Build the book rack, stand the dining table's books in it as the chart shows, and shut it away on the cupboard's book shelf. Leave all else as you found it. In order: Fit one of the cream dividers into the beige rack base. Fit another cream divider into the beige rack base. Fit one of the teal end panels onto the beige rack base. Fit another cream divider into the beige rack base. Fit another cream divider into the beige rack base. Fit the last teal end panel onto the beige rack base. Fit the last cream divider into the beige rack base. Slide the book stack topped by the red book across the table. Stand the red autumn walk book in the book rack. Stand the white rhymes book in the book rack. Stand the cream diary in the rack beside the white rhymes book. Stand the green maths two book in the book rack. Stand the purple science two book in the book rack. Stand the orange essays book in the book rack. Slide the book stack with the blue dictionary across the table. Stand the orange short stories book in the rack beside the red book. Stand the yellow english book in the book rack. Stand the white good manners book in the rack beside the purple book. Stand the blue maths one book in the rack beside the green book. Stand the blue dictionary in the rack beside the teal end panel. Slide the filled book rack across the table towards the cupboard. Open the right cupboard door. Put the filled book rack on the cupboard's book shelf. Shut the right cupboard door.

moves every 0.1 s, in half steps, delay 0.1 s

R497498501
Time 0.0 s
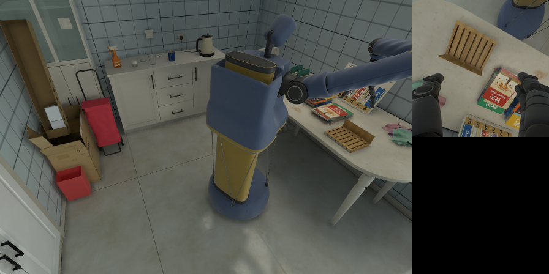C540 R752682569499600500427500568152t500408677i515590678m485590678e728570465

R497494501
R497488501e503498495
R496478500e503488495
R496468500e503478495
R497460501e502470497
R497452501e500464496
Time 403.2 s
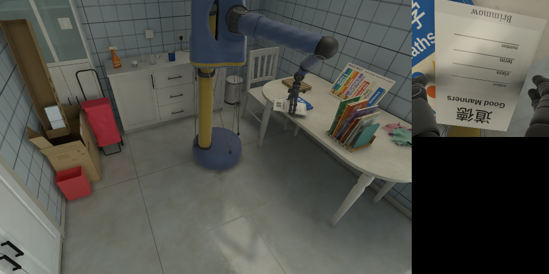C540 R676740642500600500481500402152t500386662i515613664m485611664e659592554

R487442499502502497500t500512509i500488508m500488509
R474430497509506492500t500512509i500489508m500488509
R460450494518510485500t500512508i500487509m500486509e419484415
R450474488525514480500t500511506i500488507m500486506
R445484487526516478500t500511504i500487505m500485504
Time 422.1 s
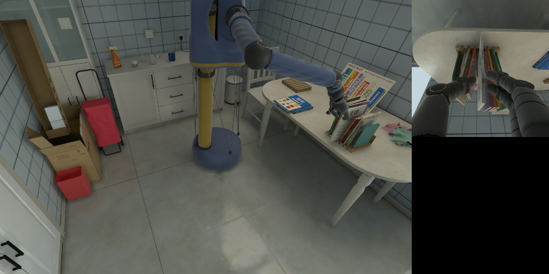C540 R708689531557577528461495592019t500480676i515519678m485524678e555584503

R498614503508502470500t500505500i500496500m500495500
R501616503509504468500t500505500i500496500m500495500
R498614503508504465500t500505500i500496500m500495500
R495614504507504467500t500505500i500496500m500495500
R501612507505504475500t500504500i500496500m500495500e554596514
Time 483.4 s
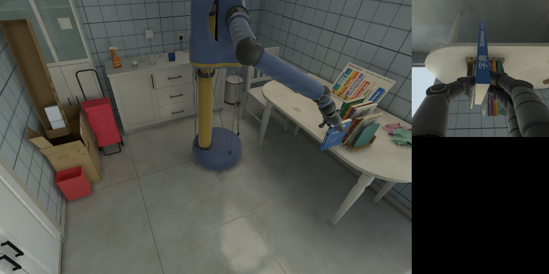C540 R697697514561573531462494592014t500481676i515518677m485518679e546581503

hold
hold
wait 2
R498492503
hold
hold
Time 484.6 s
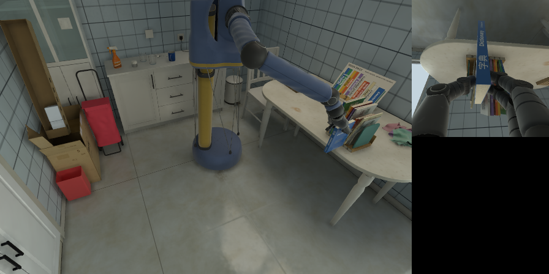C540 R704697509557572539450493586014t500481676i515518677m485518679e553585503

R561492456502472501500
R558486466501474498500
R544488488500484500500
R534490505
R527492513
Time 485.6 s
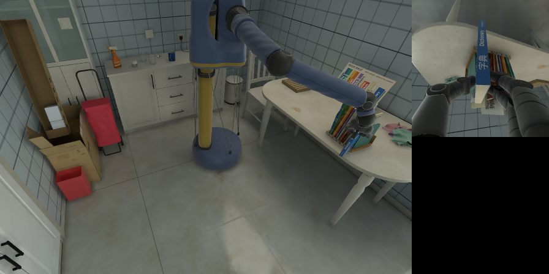C540 R724696502547572551434491574014t500481676i515518677m485518679e586596508

R497492505501508498500
R496490519501516498500
R494486527501520498500
R495488529501520498500
R495488525501520498500
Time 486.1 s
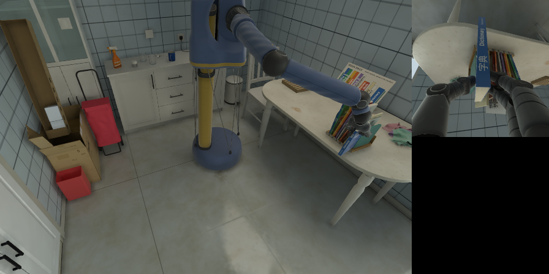C540 R724695504552572546442490581014t500481676i515518677m485518679e579595506

R498490524501518498500
R497492517501512498500
R499492511
hold
hold
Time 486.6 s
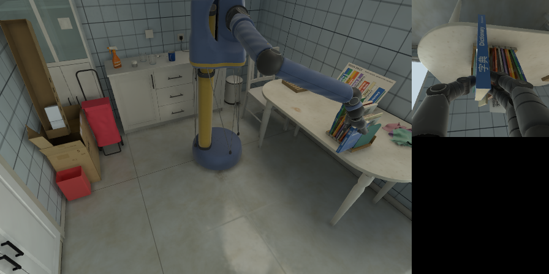C540 R724695508556572540451490587014t500481676i515518677m485518679e572593505

R488492500502502497500
R479492500503504495500
R475490500504506493500
R476490505502506492500
R478492506502508492500
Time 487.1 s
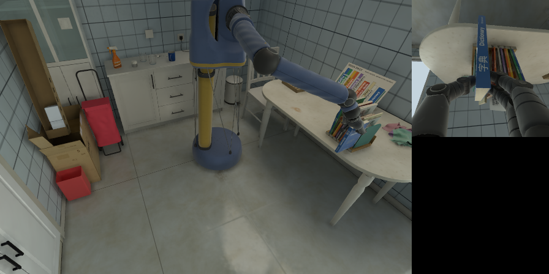C540 R721694508559570539453490588014t500481676i515518677m485517678e568592504

R483492513504510493500
R497490514503508495500
R514492512
R524492514
R527494513
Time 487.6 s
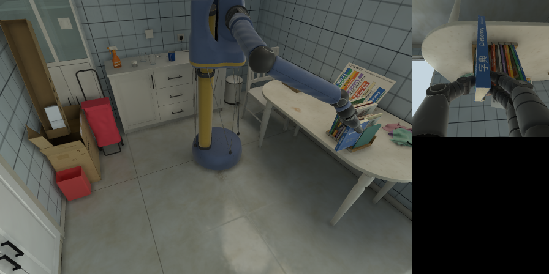C540 R720694510564567536459491591014t500481676i515518677m485517678e563590503

R522492510
R517492510
R509492508
R506492506i500485495
hold
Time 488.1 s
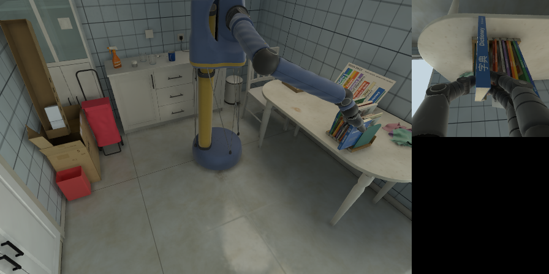C540 R725694512564567537459490590014t500481676i515518677m485517678e567592504

hold
hold
R513498510501500498500
R530500517
R541500521
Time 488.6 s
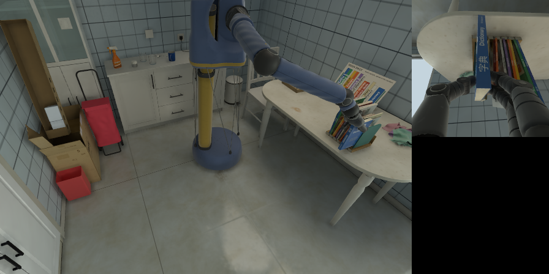C540 R727694513564567537459490590014t500481676i515518677m485517678e569593504

R540500518501500498500
R529504514
R515508513
R503510506
R498510503
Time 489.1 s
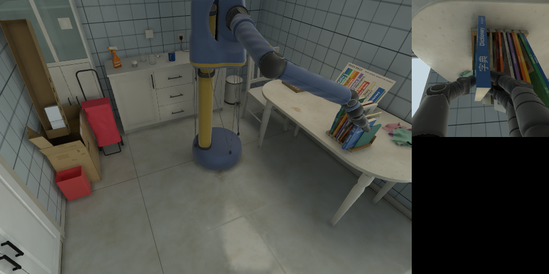C540 R736697517564567537458490590014t500481676i515518677m485517678e576597506

hold
R498498503
hold
hold
R501498503t500515494i500489496m500485494
Rt500505498i500496499m500495498
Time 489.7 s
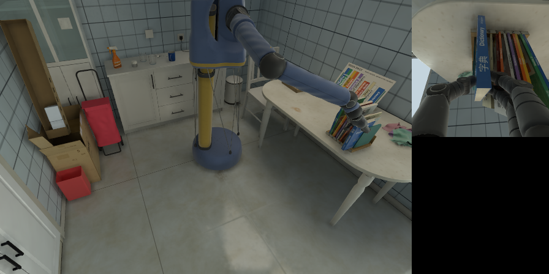C540 R736698517565567537458490590014t500481676i515518677m485517678e577598506

Rt500499500i500501500m500501500
Rt500498500i500502500m500502500
Rt500497500i500503500m500503500
Rt500496500i500504500m500504500
Rt500491500i500508500m500510499
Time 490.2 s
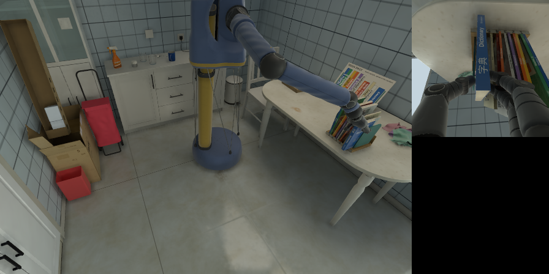C540 R736699517565567537458490590020t500478676i515520678m485520679e577599506

Rt500493500m500508499
hold
Rm500501500
R491496500
R460500482
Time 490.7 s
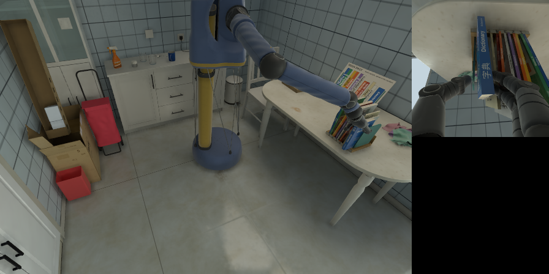C540 R736699517565566537458490590036t500470676i515528678m485529678e577598506

R425504462t500503500i500496500m500496500
R413518455500500496500t500504500m500500501
R426538468499500490500t500504500i500496500m500501500
R456572489499504481500t500504500i500496500
R483596506500506475500t500504500i500496500e510540506
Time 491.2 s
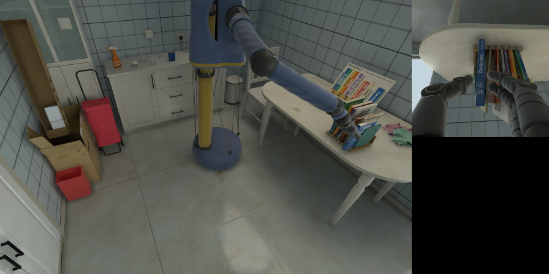C540 R720705508568564537458493591029t500474676i515524678m485528678e566594504

R496608519501506470500t500504500i500496500e535562511
R501606519501506470500t500504500i500496500e541578516
R506600517499504481500t500504500i500496500
R516588516t500504500i500496500
R535552520t500504500i500496500
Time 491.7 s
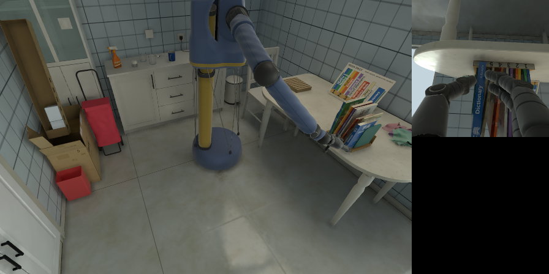C540 R720732512580549534461500592020t500480676i515518678m485529678e572608507

R546520524t500504500i500496500
R553496523t500504500i500496500
R553494523t500504500i500496500
R552496525t500504500i500496500
R546496521t500499500i500496500
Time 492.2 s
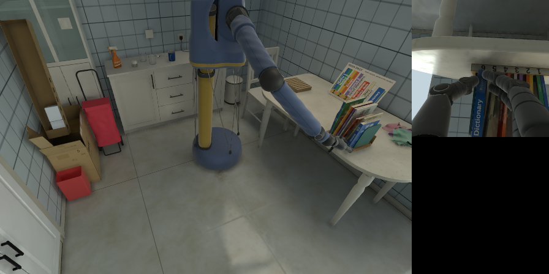C540 R732737517581548534461500592012t500486676i515512678m485529678e581618511

R531494515i500496500
R515494511t500501500i500501500
R504494505t500506498i500498499m500497499
hold
hold
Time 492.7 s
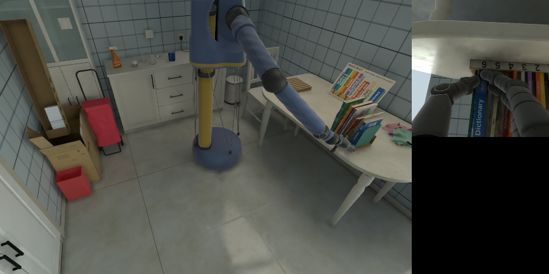C540 R738737519581548534461500592007t500488676i515509677m485527677e586620512

hold
Rm500498500
hold
hold
Rt500503500i500499500m500497500
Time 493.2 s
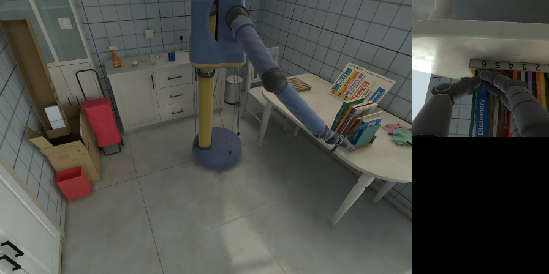C540 R738737519581548534461500592005t500490675i515508677m485526677e586620513

Rt500503499i500498499m500497499
Rt500504499i500497499m500495499
R495496502t500503499i500498499m500497499
R481494496t500501500i500501500m500499500
R461486487t500498500i500502500m500501500
R436466480499498497500t500495500i500504500m500504500
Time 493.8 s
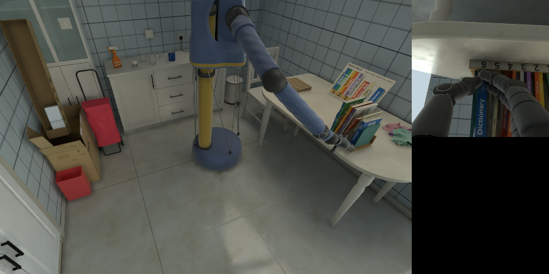C540 R737737519581549534461500592001t500492675i515507676m485525677e585620512

R426444484497494496500t500483501i500517501m500512500
R436420503493482496500t500476502i500525502m500520501
R454406525489470496500t500474502i500524502m500525501
R466400536489464496500t500471500i500526501m500527500
R468398540490464494500t500471500i500529500m500527500
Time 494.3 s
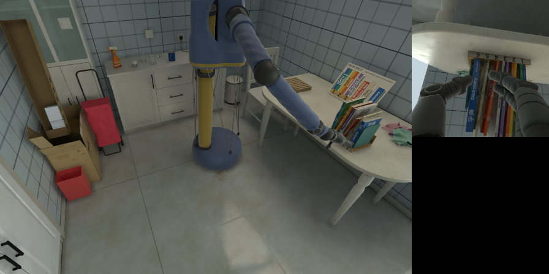C540 R723724517579548538454504589039t500472677i515526678m485541678e571605506

R468398540490464494500t500471499i500531499m500527499
R468396540488464493500t500474500i500529499m500521500
R468396540487464495500t500473500i500528500m500526496
R467398541487462495500t500482500m500518497
R467396541490462494500i500511499m500508498
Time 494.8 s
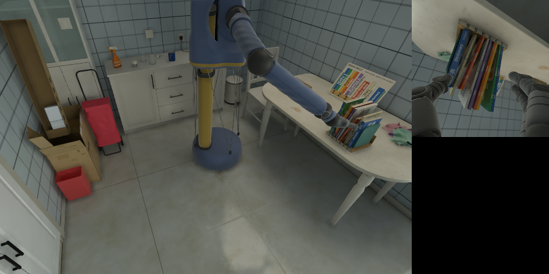C540 R714699527567549555431517570126t500427677i515570679m485582678e560592503

R467396541490464494500t500497499m500498501
R470398541487464495500m500494503
R472402546487462495500t500499500m500494502
R477414556489462496500m500493501
R485430567489462496500
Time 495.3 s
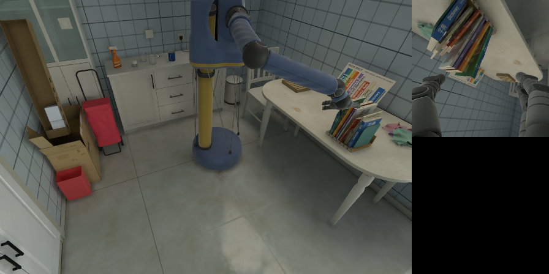C540 R705674537551554567414528543152t500413676i515586678m485591678e554585503

R497448579487462495500m500498500
R504466590485464494500e563516503
R511482598484464496500e574516507
R514492605484464496500e585516509
R518492618482460495500
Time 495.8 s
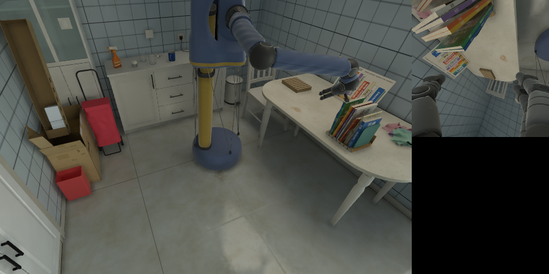C540 R703661557531561573407536509151t500413677i515586678m485585678e564586503

R522488625481458494500
R521496617482462495500
R518496607485466494500
R516496606485466494500
R515496607485464494500
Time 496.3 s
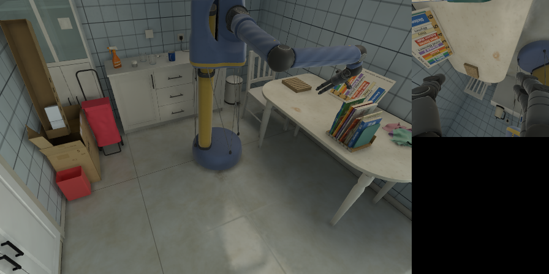C540 R707661585510570570413540473151t500413677i515586678m485585678e588590508

R515496607484464496500e608500540
R517496608484466496500e611496544
R517496608484466496500e609494550
R514498609485466494500e607496554
R515496607485466494500e604490561
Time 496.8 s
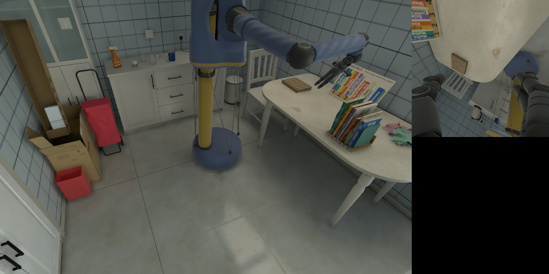C540 R711662613493579561428538442151t500413677i515586678m485585678e615590519

R514496606485466494500e608476565
R514498605485468494500e604452568
R514496605485468494500e598426574
R514496606485468494500e598408587
R514496606483466493500e596398598
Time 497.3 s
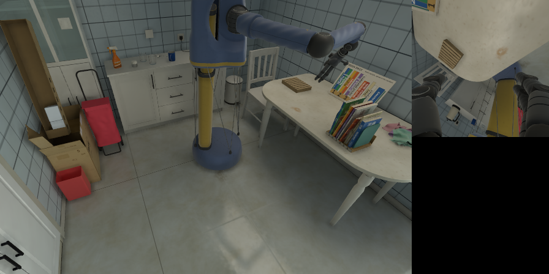C540 R714662637482586548449533421151t500413677i515586678m485585678e642580536

R515492603485468494500e590396606
R510498588487472495500e574428597
R505498556491482495500e544460564
R501496526e519476531
R499496506498498499500
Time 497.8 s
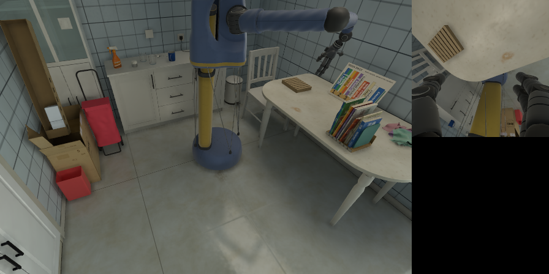C540 R718662662476592529476524406151t500413677i515586678m485585678e662559560

hold
hold
hold
R497498505
hold
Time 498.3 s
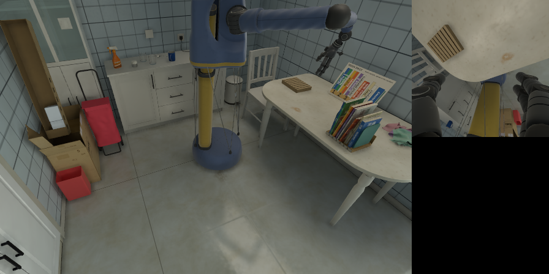C540 R718662663476593528477523405151t500413677i515586678m485585678e663557562

R498498503
hold
hold
R500498509500498500500
R504498546495486497500
R509498586488474493500
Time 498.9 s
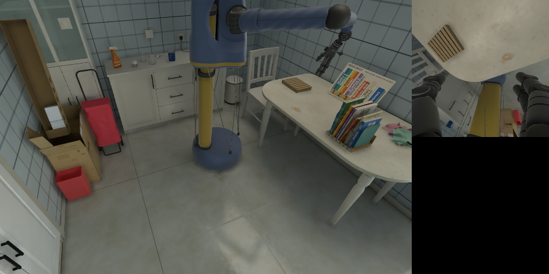C540 R718662664475593528478523405151t500413677i515586678m485585678e663557563

R512498613483466493500
R513498615483466493500
R512498610485466494500
R511498603485466494500e547466648
R509498590487470495500e532446647
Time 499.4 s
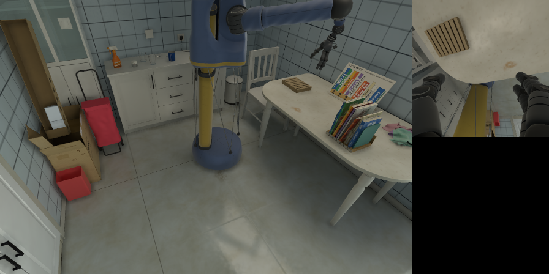C540 R722663689475596510506512401151t500413677i515586678m485585678e679550595

R507496577490476494500e516432635
R505496556491484495500e504442603
R503496539493490496500e501468572
R502498522497494498500
R500498512499496497500
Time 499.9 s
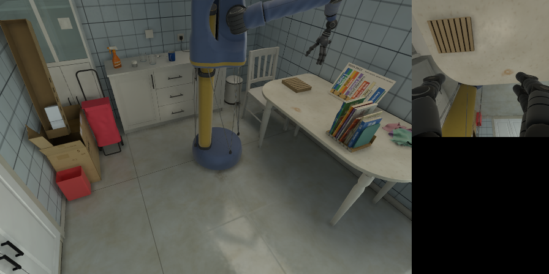C540 R724663705477597497525503403151t500413677i515586678m485585678e683536625

R500498504
hold
hold
hold
hold
